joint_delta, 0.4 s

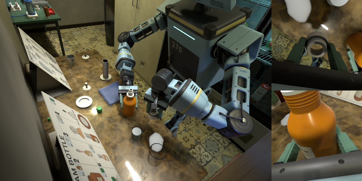R joints 73 25 -90 92 -148 5 24, 482 96 873, 33 89 -30, 94 -35 1, 70. L joints 74 47 -58 117 -108 105 91, 419 229 939, -1 0 -100, 50 -87 -1, 48. Torso joints 467. Base. Camera 777 592 1524, -40 -62 -67, -88 46 11

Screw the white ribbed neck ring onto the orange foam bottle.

R499500500499500499500488 L708431367462629485701490 B500500500
